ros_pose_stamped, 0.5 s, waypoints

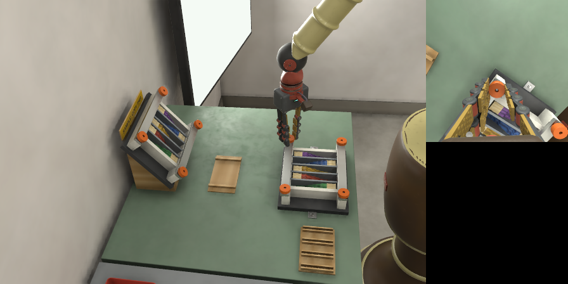R 502 -33 81, 0 0 -100, -78 -62 0, 28. Base. Camera 451 1081 1022, 20 -73 -65, -98 -19 -8
pose: {position: {x: 0.5021, y: -0.0331, z: 0.0811}, orientation: {x: -0.901, y: 0.435, z: 0.002, w: 0.001}}
gripper: {position: 0.0275}
base: {forward: 0.0000, left: 0.0000, turn_left: 0.000}

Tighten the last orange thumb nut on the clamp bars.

pose: {position: {x: 0.5030, y: -0.0333, z: 0.0808}, orientation: {x: -0.647, y: 0.762, z: 0.003, w: 0.001}}
gripper: {position: 0.0220}
